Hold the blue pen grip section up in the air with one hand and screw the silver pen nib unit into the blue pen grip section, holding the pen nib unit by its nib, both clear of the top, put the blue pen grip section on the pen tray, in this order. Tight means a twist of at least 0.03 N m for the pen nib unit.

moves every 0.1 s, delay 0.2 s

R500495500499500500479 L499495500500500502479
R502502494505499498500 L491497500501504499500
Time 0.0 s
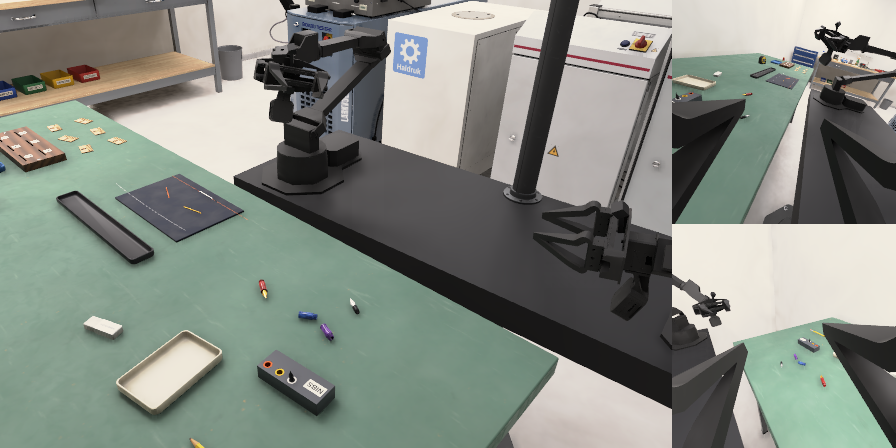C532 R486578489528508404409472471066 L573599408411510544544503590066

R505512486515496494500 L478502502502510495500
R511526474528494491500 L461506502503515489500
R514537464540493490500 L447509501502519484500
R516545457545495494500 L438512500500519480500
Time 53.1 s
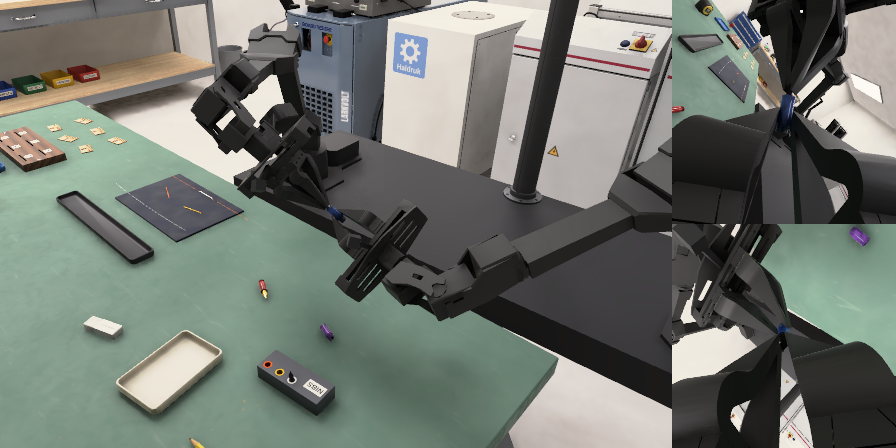C532 R498597418571570488436570531005 L500597415439493579562433542011

R500489500547548491500
R500489500547548491500
R500489500547548491500
R500489500547548491500
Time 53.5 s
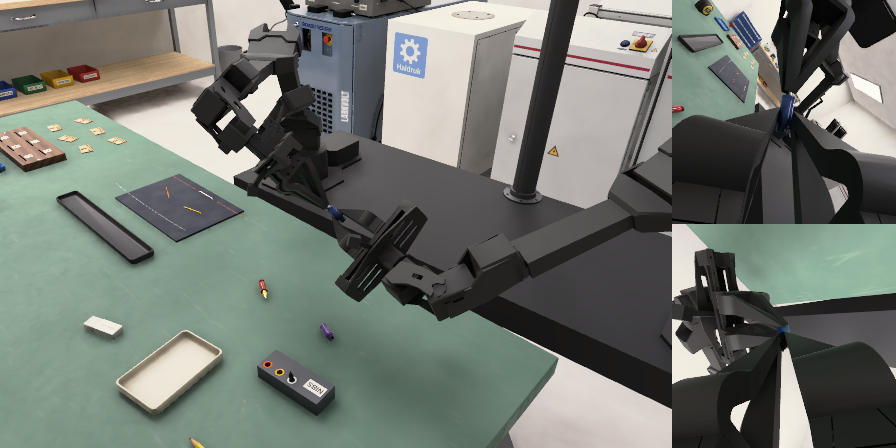C532 R498597417571569488475541588005 L500597415439493579562433542011

R500489500547549491500
R500489500547549491500
R500489500547548491500
R500489501548548491500
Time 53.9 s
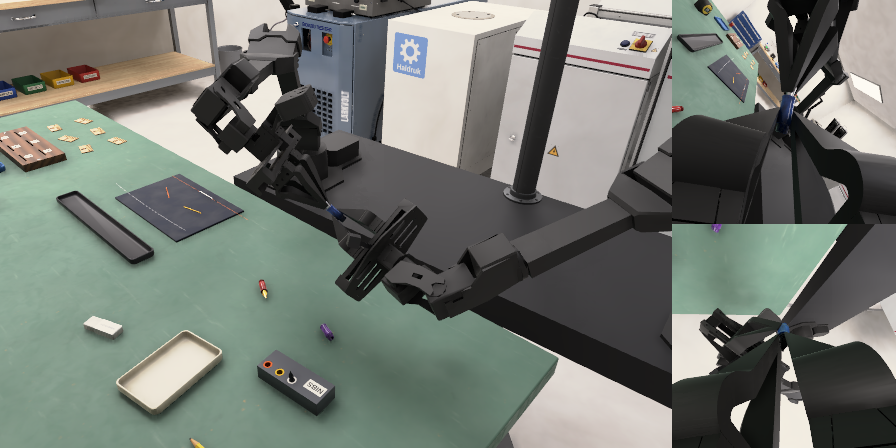C532 R498597417571569488530486594005 L500597415439493579562433541011

R500489501548548491500
R500489500547548491500
R500489500547548491500
R500489500547548491500
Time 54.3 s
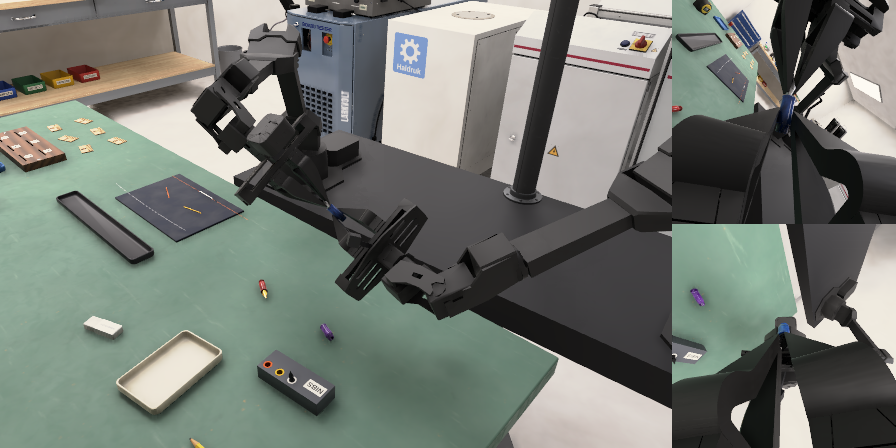C532 R498597418571569488567439543005 L501597416440493579562433541011

R501489500547549491500
R501488500547549491500
R501488500547549491500
R501488501547548491500
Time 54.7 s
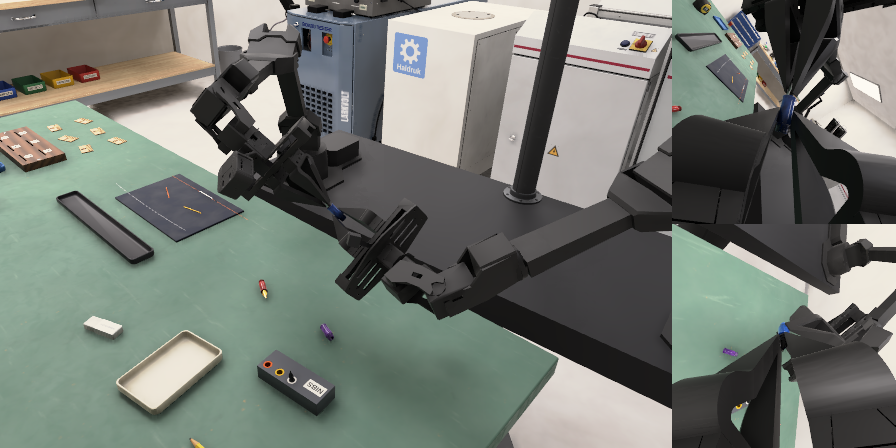C532 R498597418571570488563430465005 L501597416440493579562433541011

R501488501547548491500
R502488501547548491500
R502488500547548491500
R502488500547548491500
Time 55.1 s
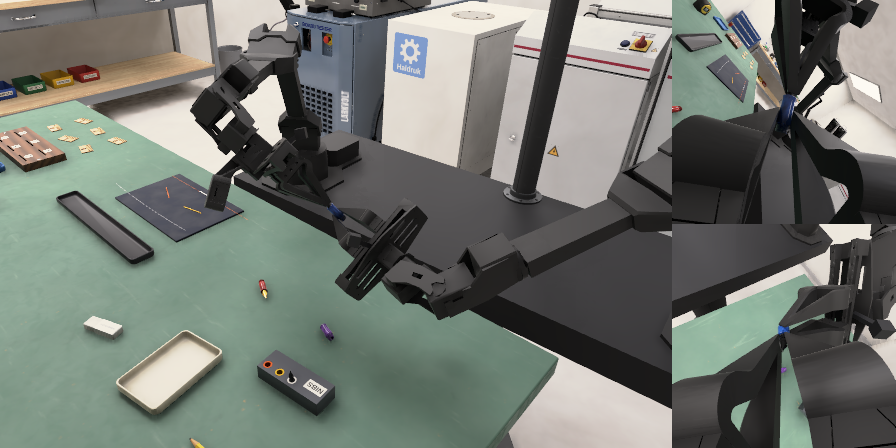C532 R498597418571570488520465409005 L501597416440493579562433541011

R502488500546548491500
R502488500546548491500
R502488499546548491500
R502488500547549491500
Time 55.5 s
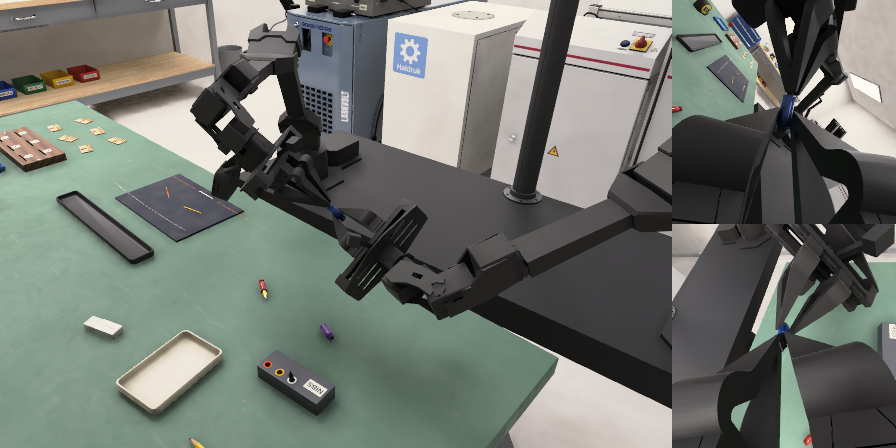C532 R498597418571570489465521409005 L500597416439493579562433541011

R501488500547549491500
R501488500544546491513
R501488500531533494500
hold
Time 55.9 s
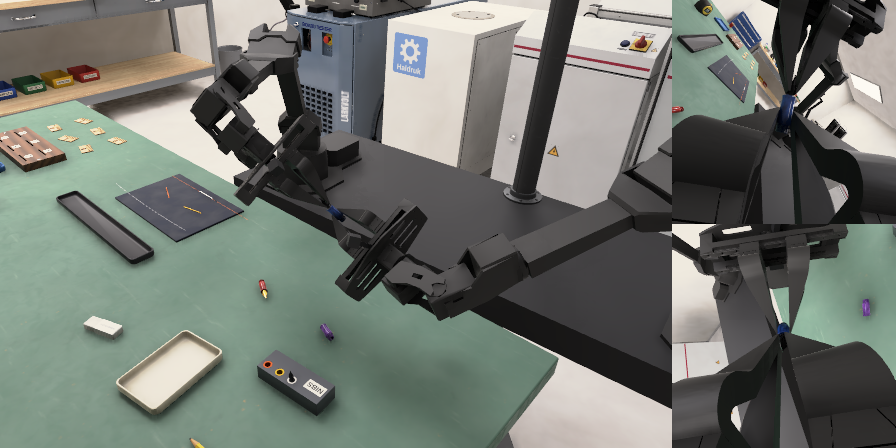C532 R498597418571570489431564466007 L500597415439493579562433542011

hold
R501488500496499500500
R501488500482485502500
R501488500466470505500
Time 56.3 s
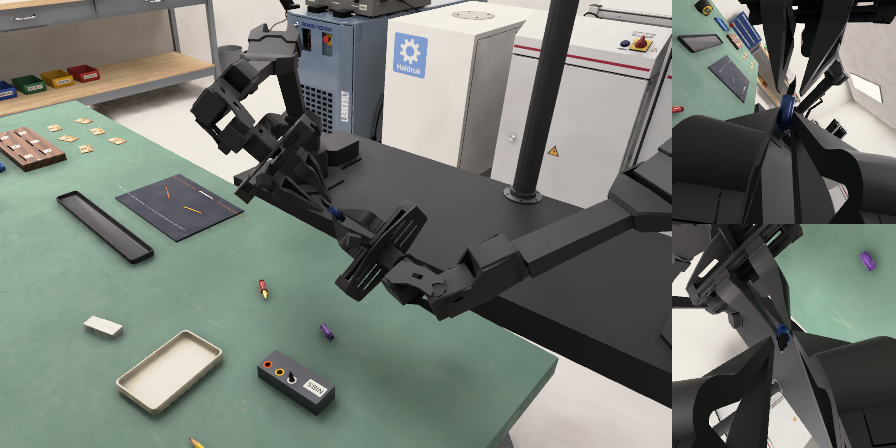C532 R498597418571570489430571496018 L500597415439493579562433542011

R501488500454458507500
R501488500449453508500
R501488500448452508500
R501488500448452508500
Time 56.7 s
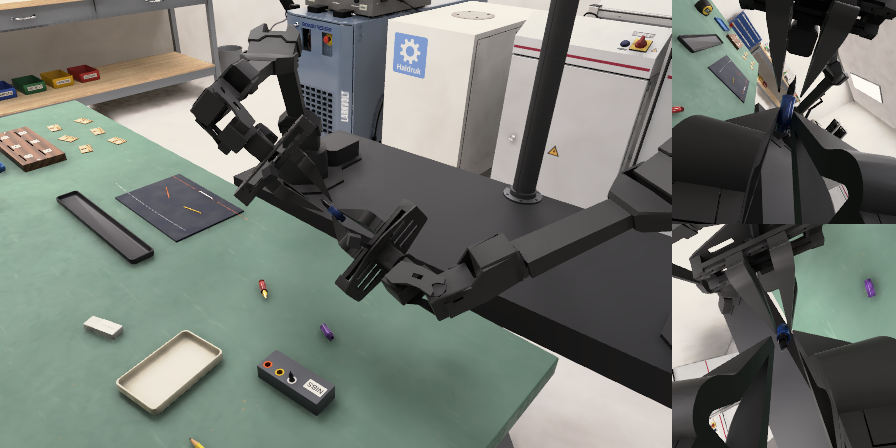C532 R498597418571570488435558450018 L500597415439493579562433542011

R501488500448452508500
R501488500448451508500
R501488500447451508500
R501488500447451508500
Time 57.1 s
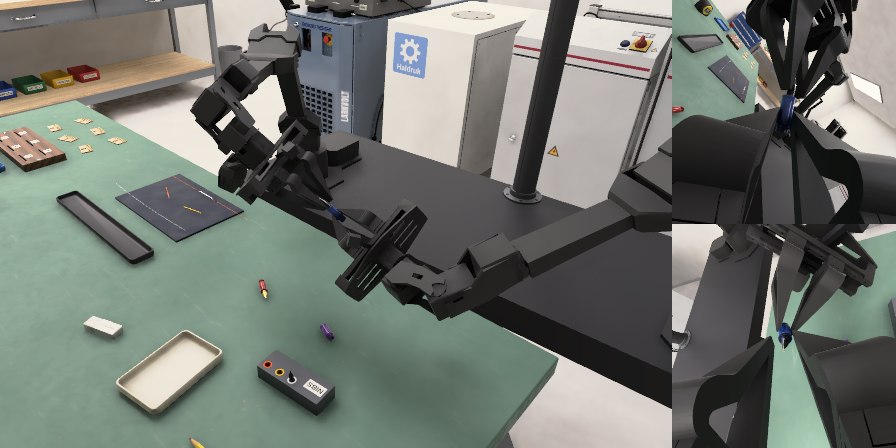C532 R498597418571570488475509404018 L500597415439493579562433542011

R501488500447451508500
R501488500447452508500
R501488500447452508500
R501488500448452508500
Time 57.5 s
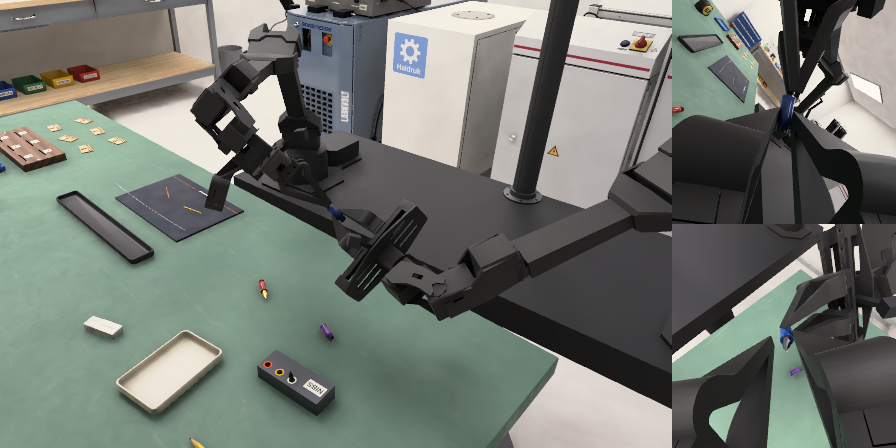C532 R498597418571570489531455416018 L500597415439493579562433542011

R501487501448451508500
R501487501447451508500
R501487500447451508500
R501487499447451508500
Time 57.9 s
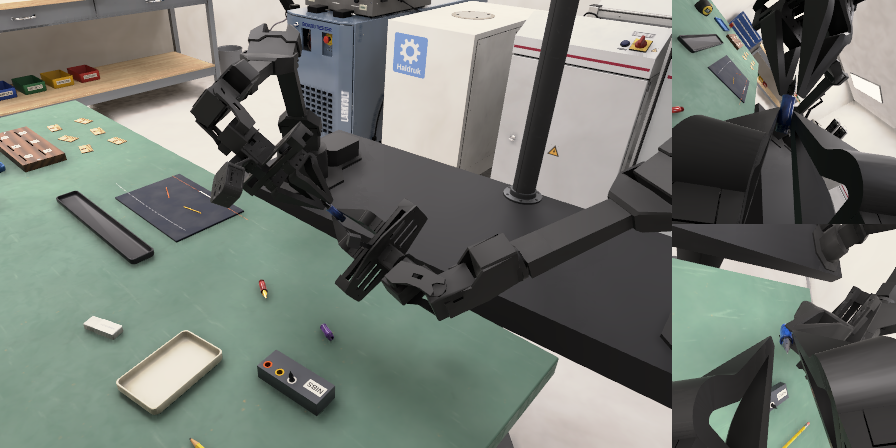C532 R498597418571570489567429480018 L500597415439493579562433542011

R501487499447452508500
R501487499447452508500
R501488499447452508500
R501488500447451508500
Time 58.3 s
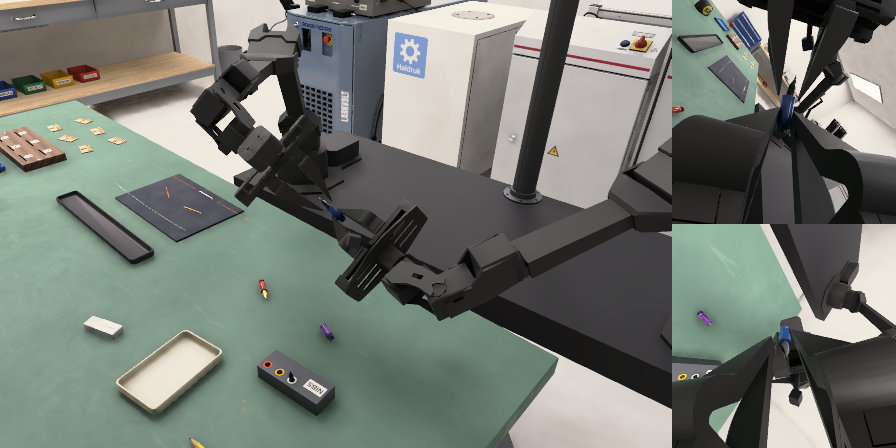C532 R498597418571570489562446557018 L500597415439493579562433542011

R501488500447451509500
R501488500448452508500
R501488500448452508500
R501487500448452508500
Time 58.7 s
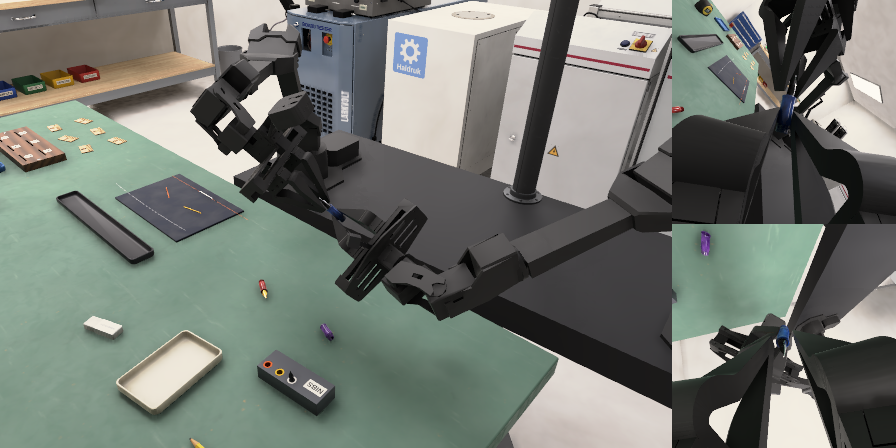C532 R498597418571570488519497598018 L500597415439493579562433542011

R501487500447451509500
R501487500447451509500
R501487500447451509500
R501487500450454508500
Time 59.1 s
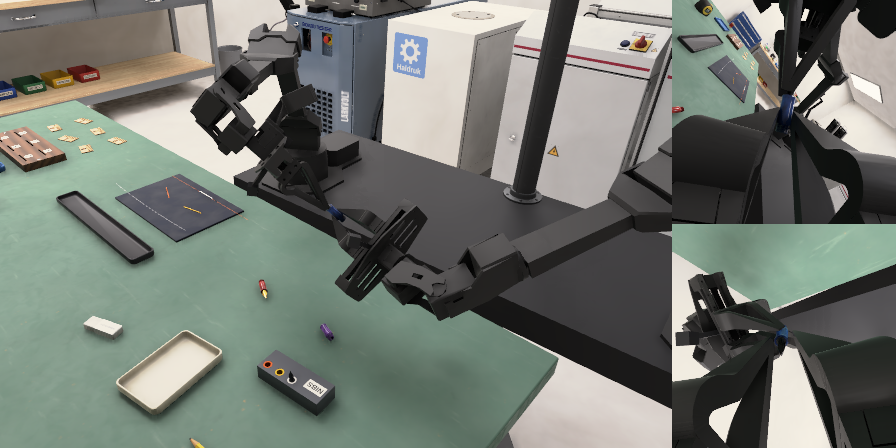C532 R498597418571570488464550579018 L500597415439493579562433542011

R501487500463467506500
R501487500478482503500
hold
hold
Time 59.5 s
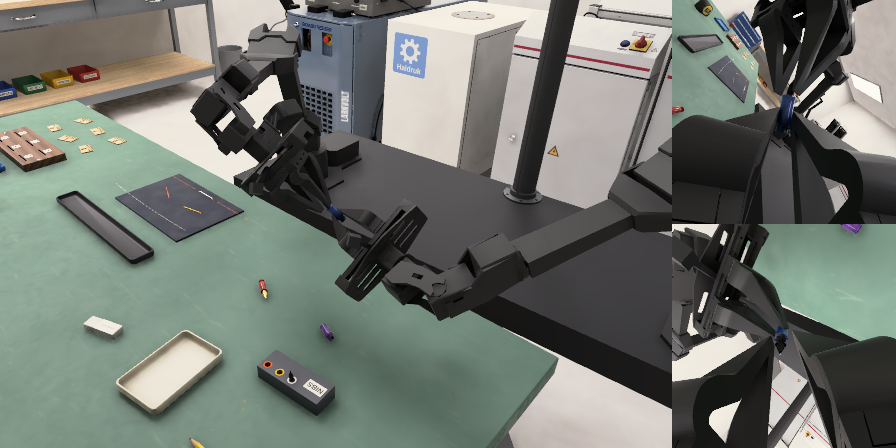C532 R498597418571570488434571524018 L500597415439493579562433542011

R501487499497500499500 L500482498499499505500
R502486499497501498500 L499481498498499505500
R502486498497501498482
hold
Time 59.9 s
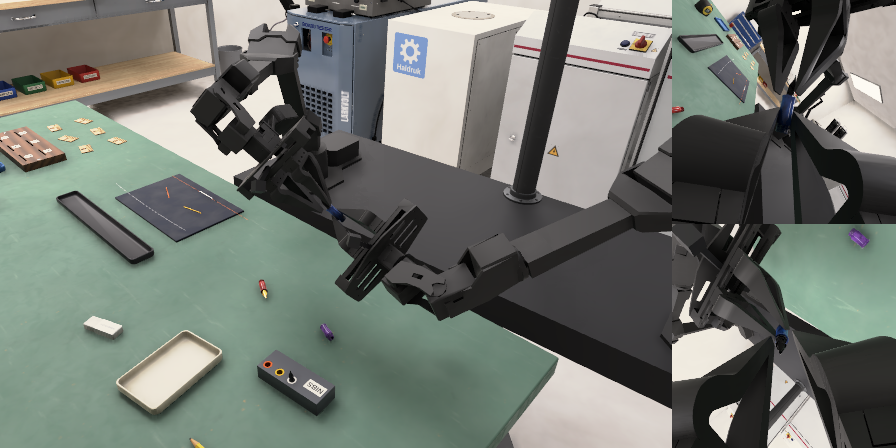C532 R498597417571570488433571520018 L500597415439493579562434542011

hold
R501487499
R501487499506509498500
R501487499521524495500
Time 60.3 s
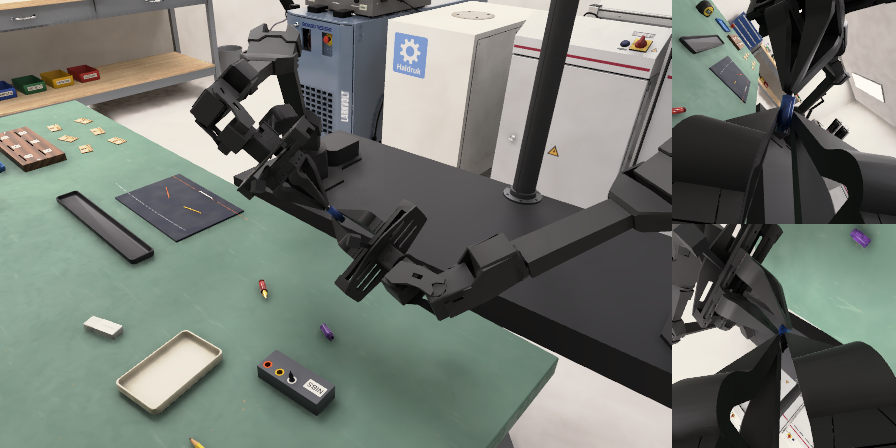C532 R498597417571569488434572520005 L500597415439494579562434543011

R501487499536537492500
R501487499543544491500
R501488499546547490500
R501487499546548490500
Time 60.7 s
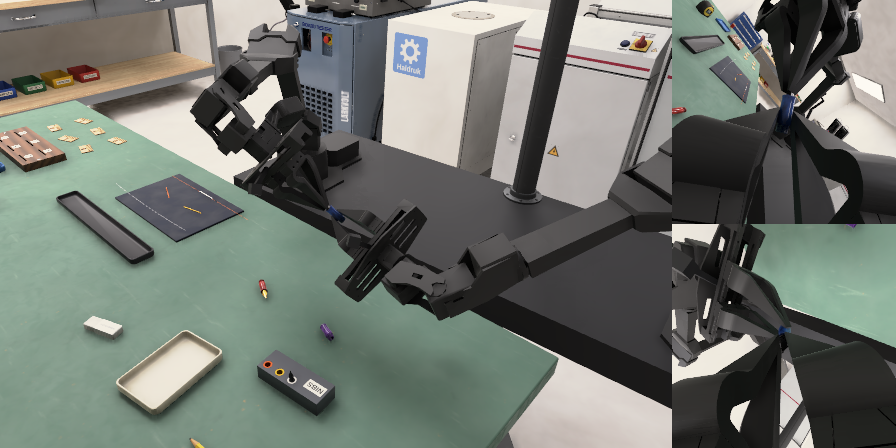C532 R498597417571569488448564557005 L500597415439494579562434543011

R501487499547548490500
R501487499547548490500
R501487499547548490500
R501487499547548490500
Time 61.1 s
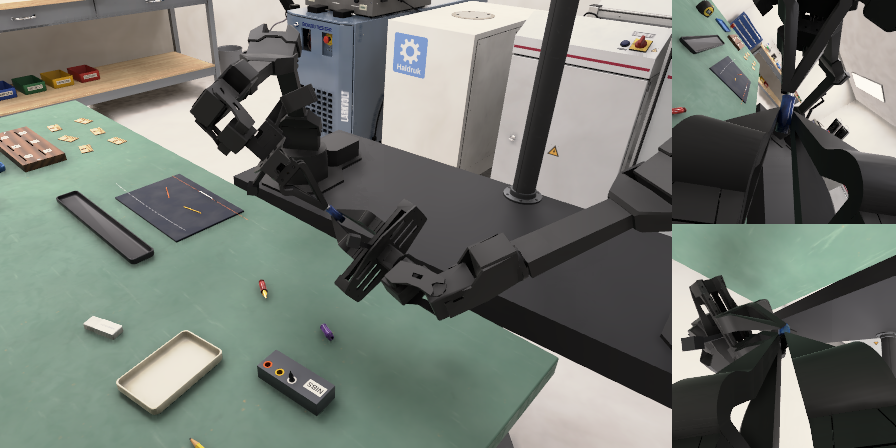C532 R498597417571569488497521598005 L500597415439494579562434543011

R501488499547548490500
R501488499547548490500
R501488499546547490500
R502488500546547490500
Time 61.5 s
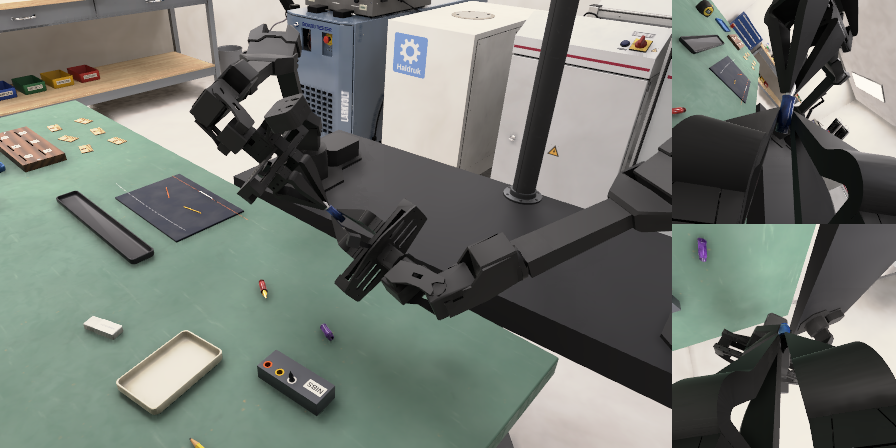C532 R498597417571569488549464580005 L500597415439494579562434543011

R502487500547548490500
R502487500547548490500
R502487500547548490500
R502487500547548490500
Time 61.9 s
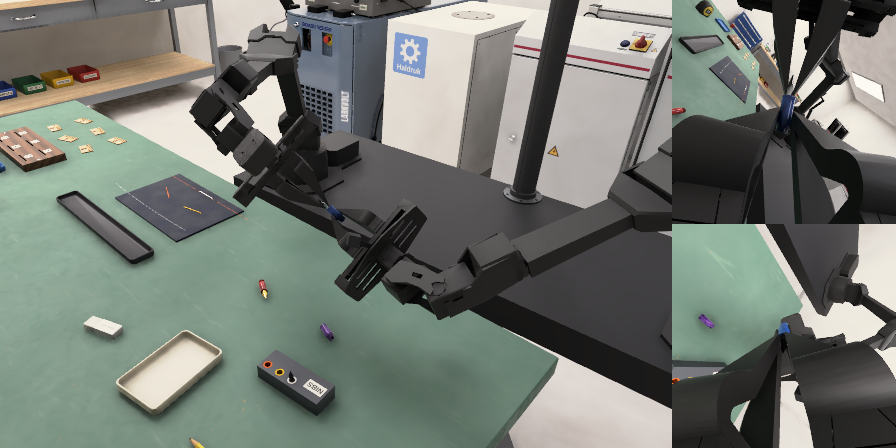C532 R498597417571569488570430513005 L500597415439494579562434543011

R503487500547548490500
R503487500547548490500
R503487500547548490500
R503487500547547490500
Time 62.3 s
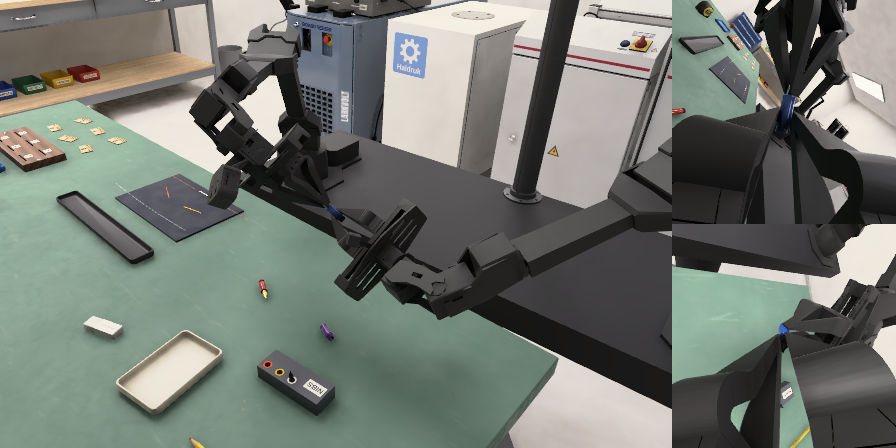C532 R498597417571569488549439438005 L500597415439493579562434543011

R503487500547547490500
R503487500546547490500
R503487499546548490500
R503487499546548490500
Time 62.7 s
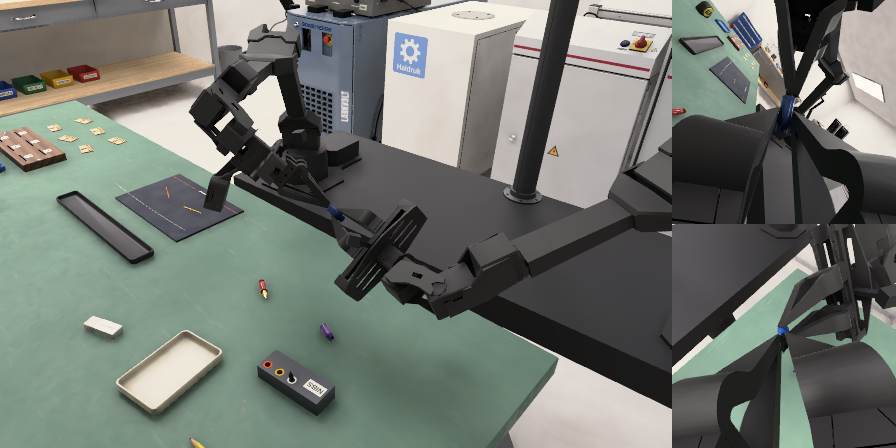C532 R498597417571569488498485401005 L500597415439493579562434543012

R503487500547548490500
R503487500547548490500
R503487501547548490500
R503487501547548490500
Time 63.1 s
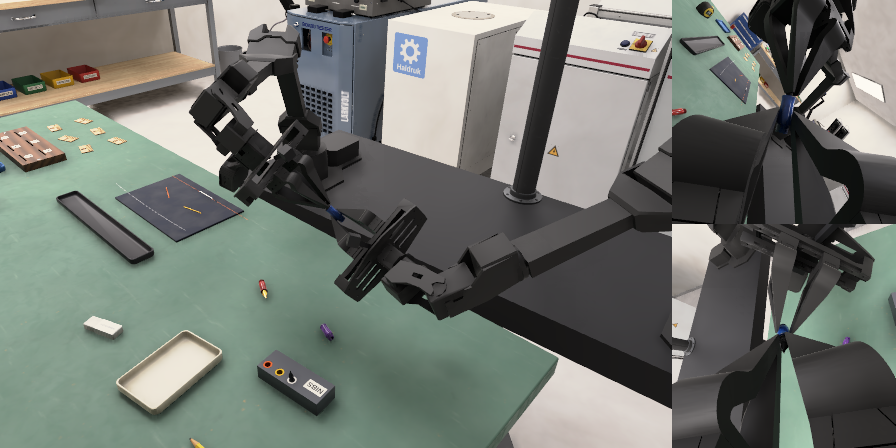C532 R498597417571569488448540425005 L500597415439493579562434543012

R503487501539540492500
R502487501524525495500
hold
hold
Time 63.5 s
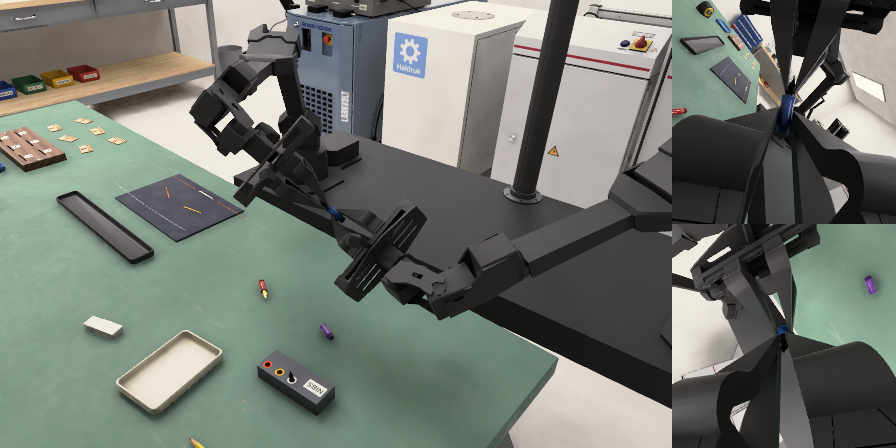C532 R498597417572569487430570488005 L500597415439494579562434543012

hold
R501488501498501500500 L500480497500499505515
hold
hold
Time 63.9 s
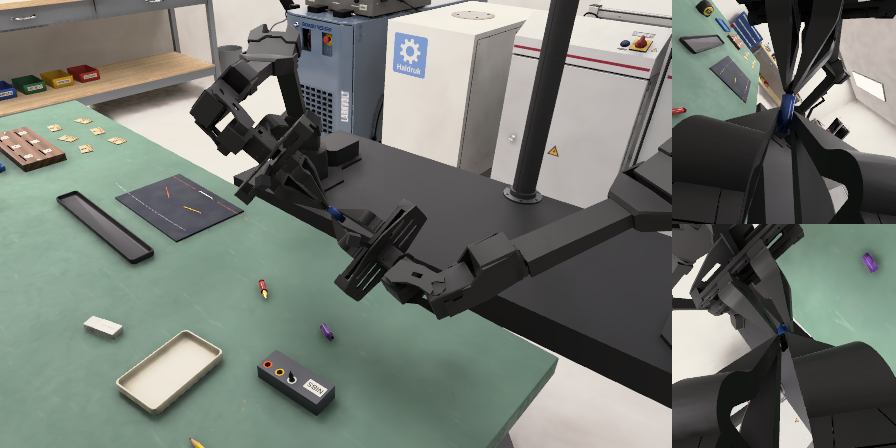C532 R498597417572569488430572496005 L500597415439494579562434543012

hold
L504481493500500504514
L510482484
L519483473
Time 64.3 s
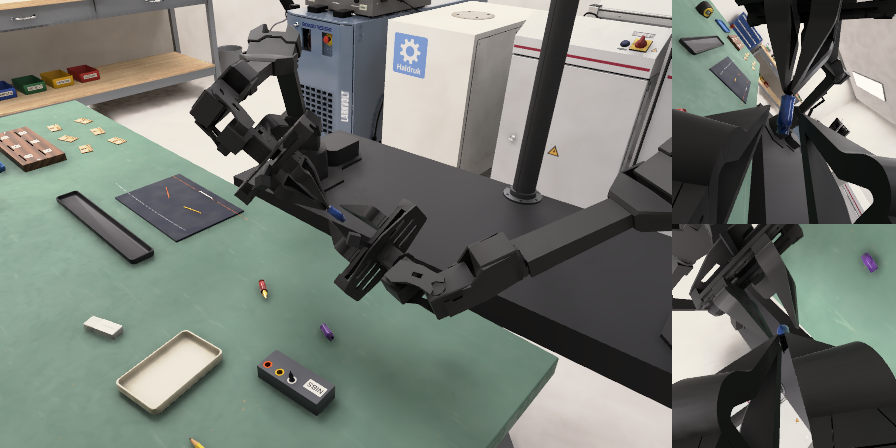C532 R498597417571569488430572496005 L500597415439494579562435543039

L528482462
R497489498493497502500 L535477455
R490493494485492506500 L540473454
R481497488475485512500 L538473459
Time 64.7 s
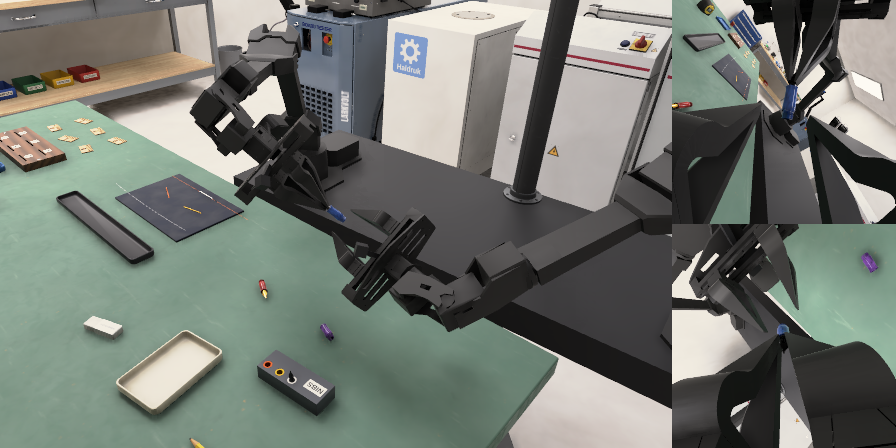C532 R498597417571569488430572496005 L505599409439494579562434542040

R470501482467479518500 L532474468
R461505477462475522500 L524477479
R455506475461472524500 L515479489
R453506473463470526500
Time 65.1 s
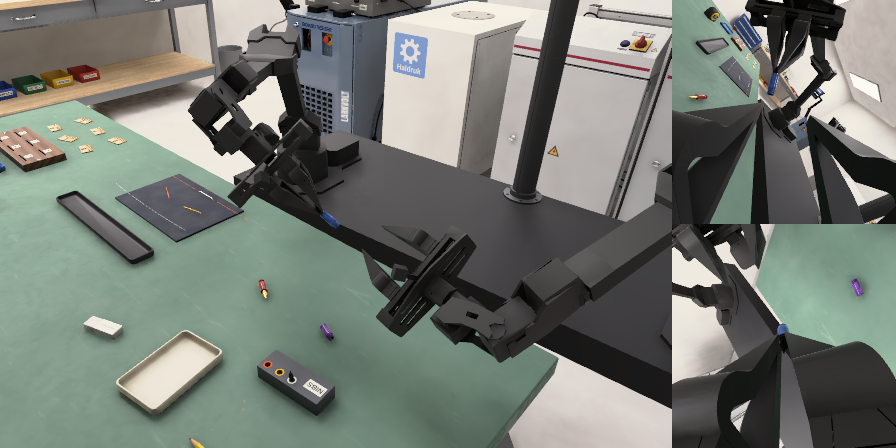C532 R493599414565574483426558466005 L515597396439493579562434543040

R452506473464469528500
R453506473466468529500
R454505473468467530500
R454505473470466531500
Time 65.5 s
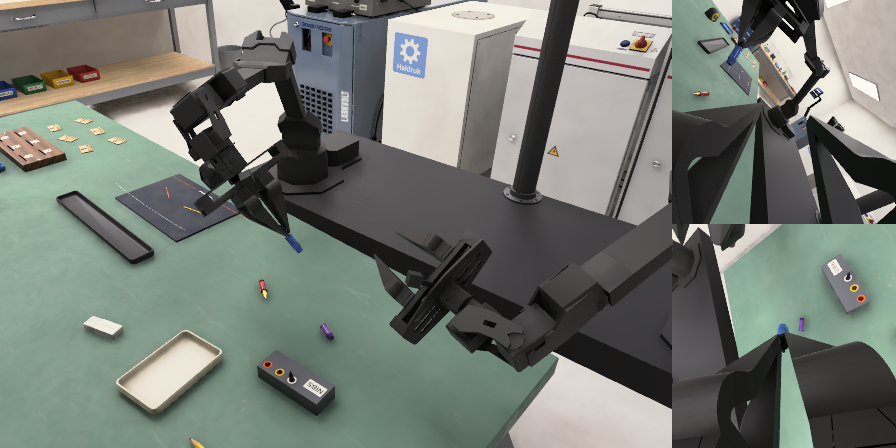C532 R480605407551582473435516426005 L517596394439493579562434542040

R455504474472465532500
R456504475474465533500
R458503475476464534500
R460502476478464534500
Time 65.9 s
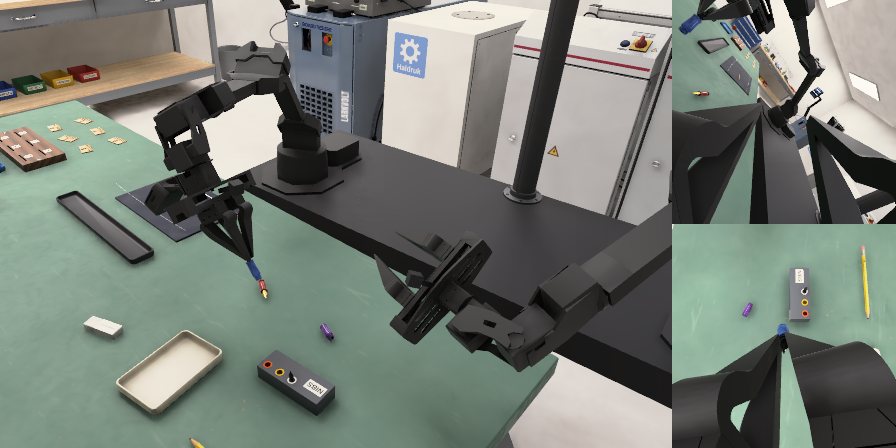C532 R467610399536586464472474408005 L517596394439493579562434542040

R462502477480464535500
R464502479481463536500
R466502481483463536500
R469503483485463537500
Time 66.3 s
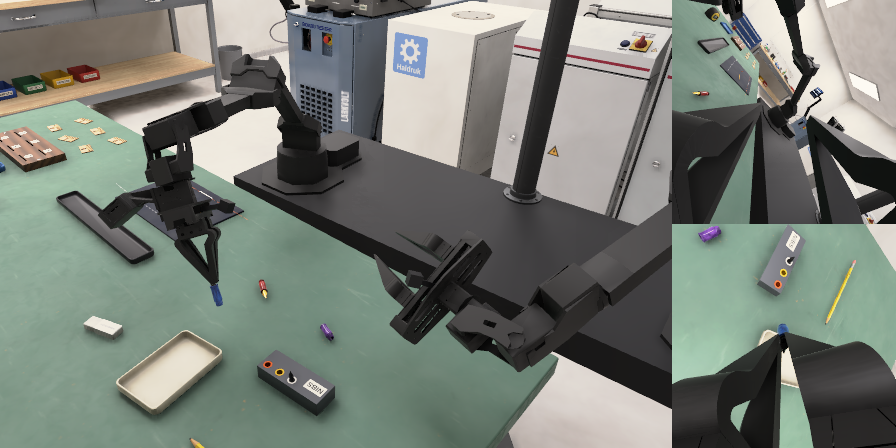C532 R455615392520588457525453415005 L517596394439493579562434542040

R473505485487463537500
R477508488489463538500
R482508490491463538500
R488503492493467535500
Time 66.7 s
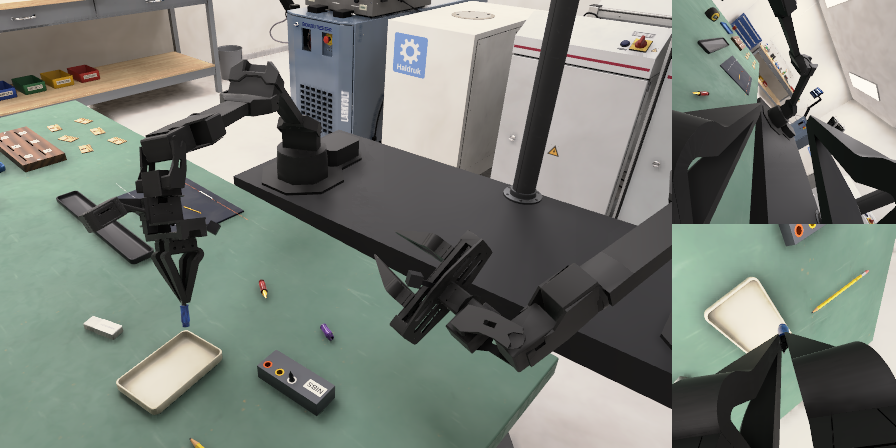C532 R446620387505587450574463444005 L517596394439493579562434542040

R495493494493472530500
R501483495493480522500
R503475495
hold
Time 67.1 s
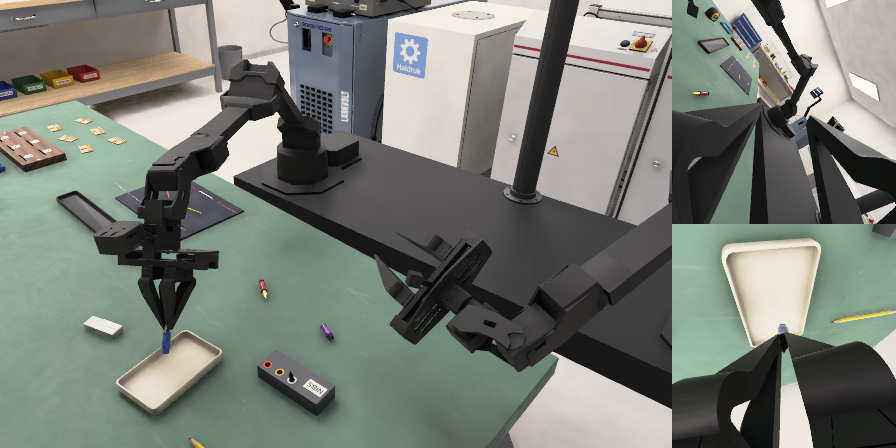C532 R441630386493585448597493476005 L517596394439493579562434542040

hold
hold
R501479493494499502509
R500487489
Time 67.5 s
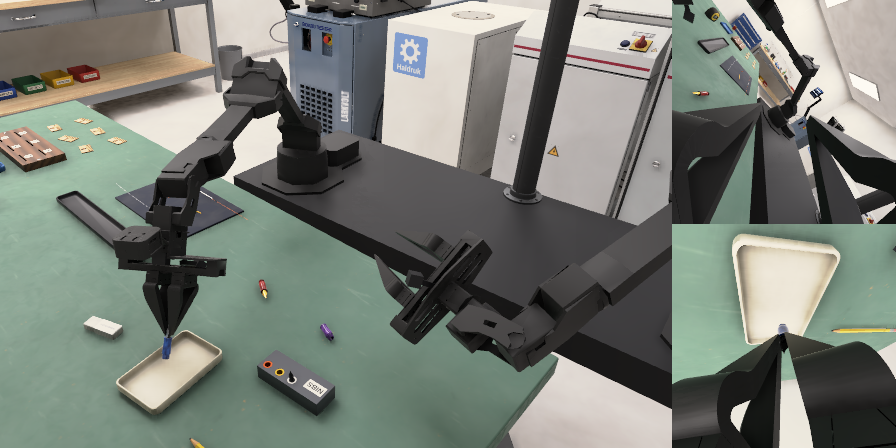C532 R442630386491584446598499482005 L517596394439493579562434542040

R500493487494500503500
R500499487
R500504490497500502500
R501503494
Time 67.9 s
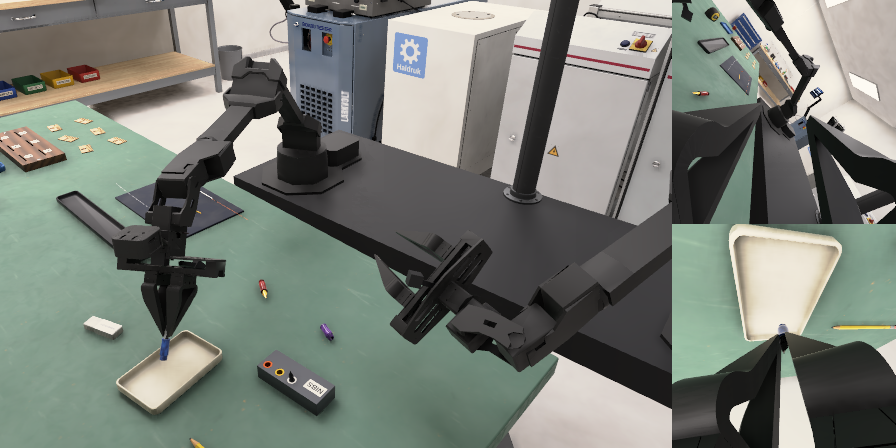C532 R441631384490583445598500482005 L517596394439493579562434542040

R501495498
R501487502495500501500
R501484504
R501479503495499501509
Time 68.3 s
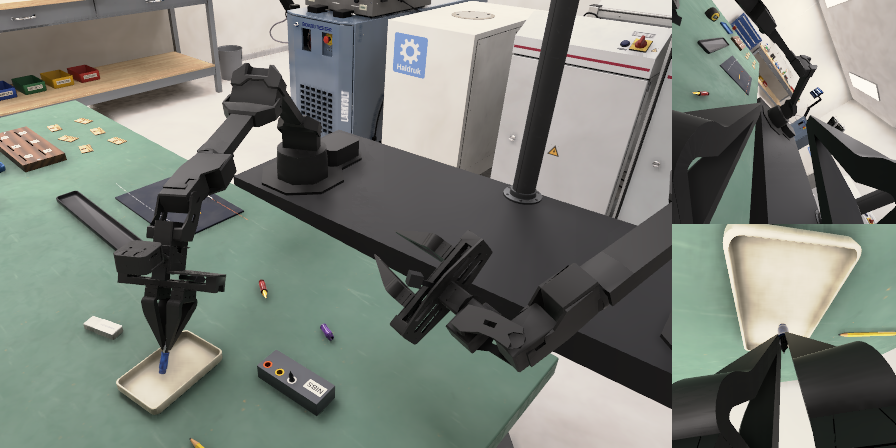C532 R441636384489583445598501482006 L517596394439493579562434542040

R501477502
R500480501
R500482501
R500482500
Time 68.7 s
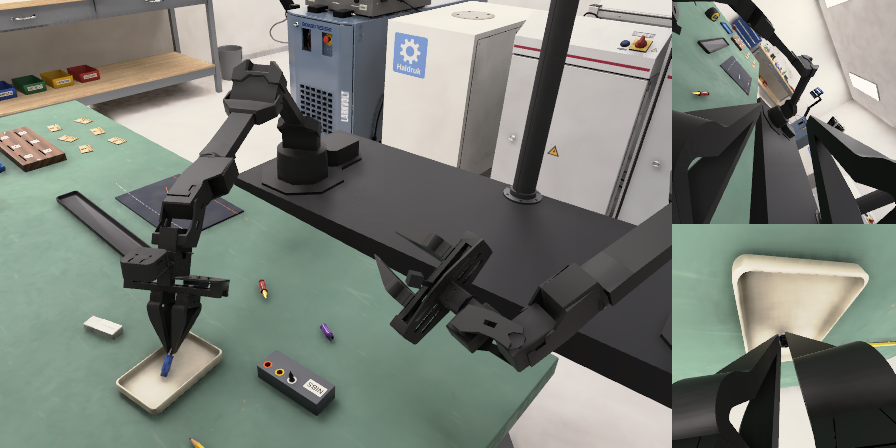C532 R442639386490583445598501483006 L517596394439493579562434542040

R499478498494500501500
hold
hold
hold
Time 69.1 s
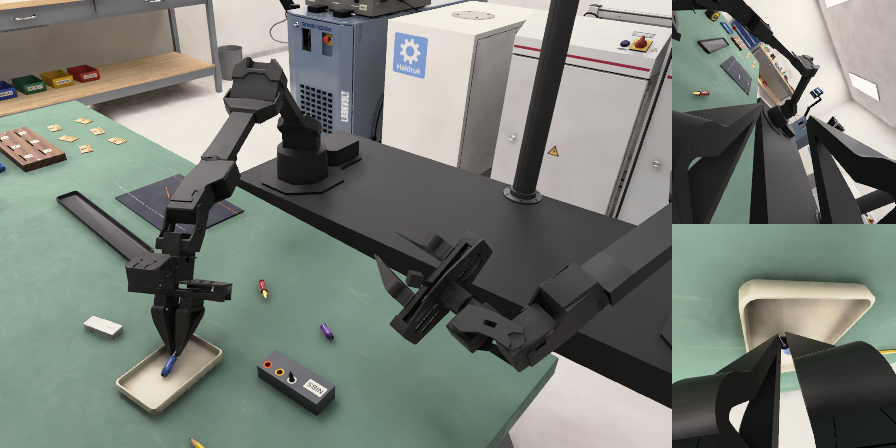C532 R442643387490583445598500483006 L517596394439493579562434542040

R498472495495500501510
R498472495495500501508
hold
hold
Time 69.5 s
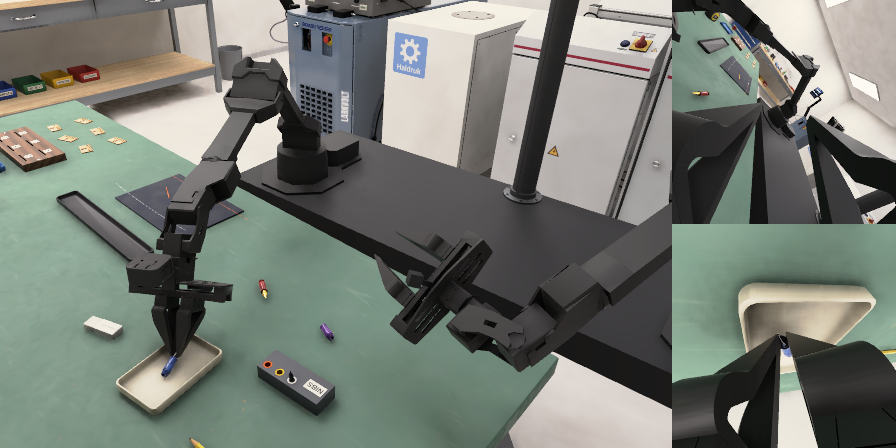C532 R442643387490583445598500483015 L517596394439493579562434542040

R498465494
R497452493
R497435495
R497417500
R498405507
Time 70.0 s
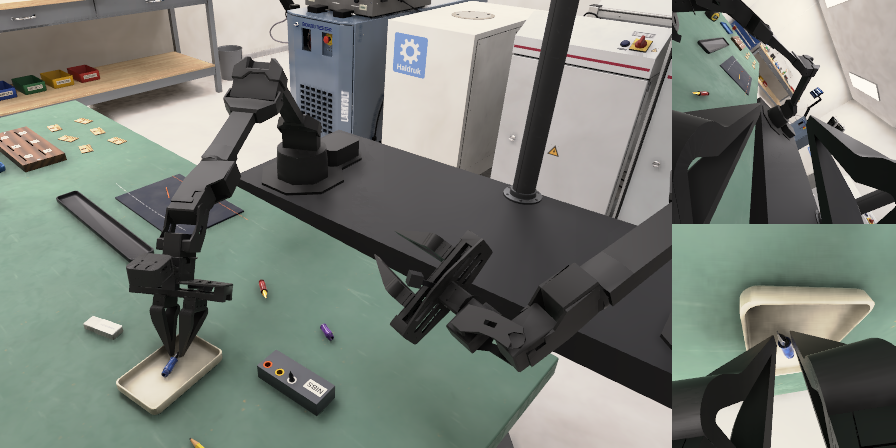C532 R443641388491584446598500483014 L517596394439493579562434542040

R499402514
R499408516493501502526
R499420515
R498439512
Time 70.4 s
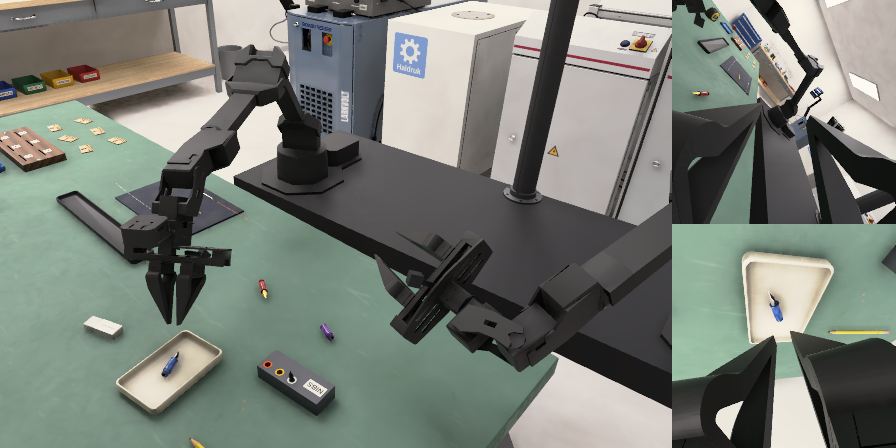C532 R443623391491583445599500483014 L517596394439493579562434542040

R498456508
hold
hold
hold
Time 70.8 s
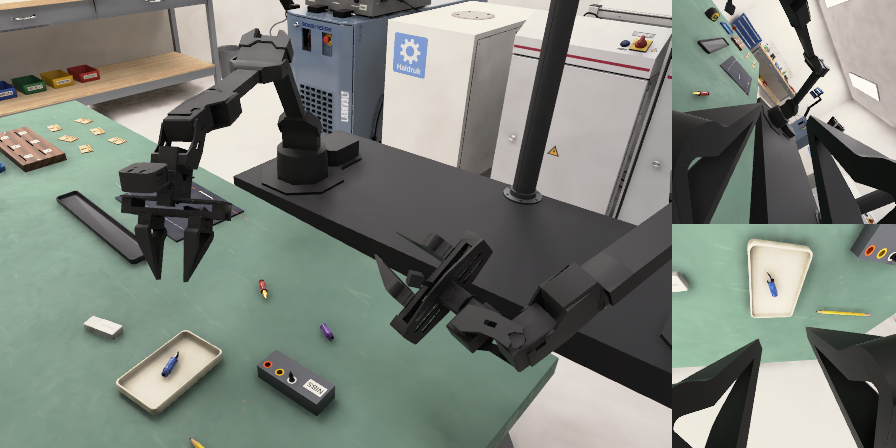C532 R444611394490583444599501483040 L517596394439493579562434542040

hold
hold
hold
hold
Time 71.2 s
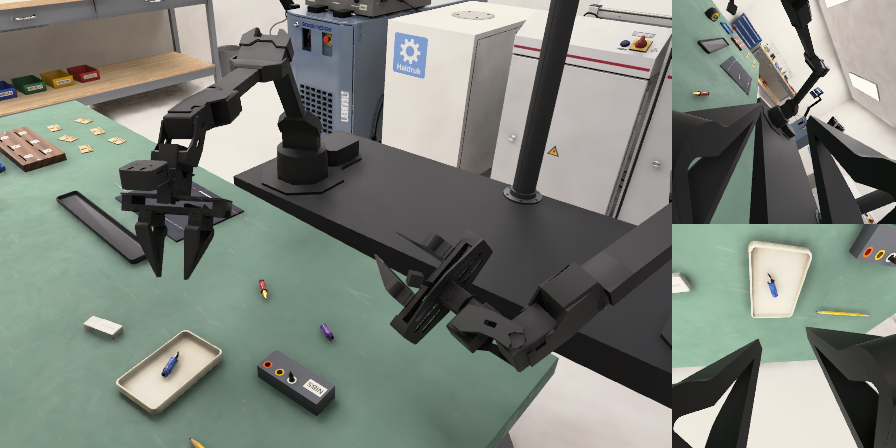C532 R444611394490583445599501483040 L517596394439493579562434542040

hold
hold
hold
hold
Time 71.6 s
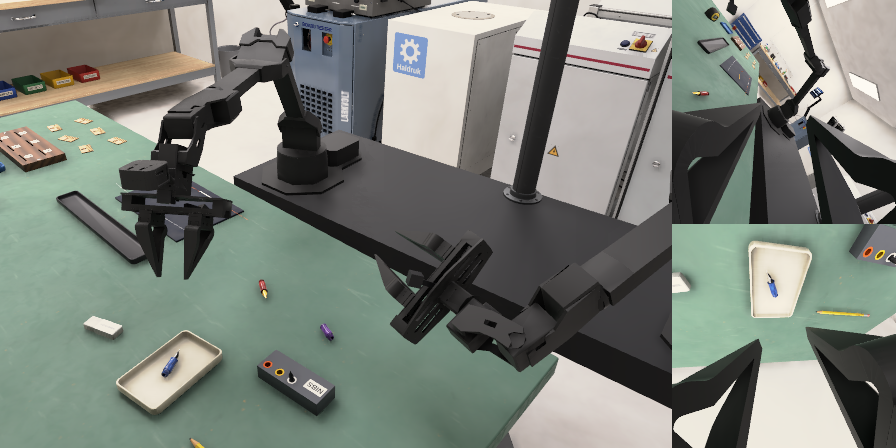C532 R444611394490583445599501483040 L517596394439493579562434542040

done
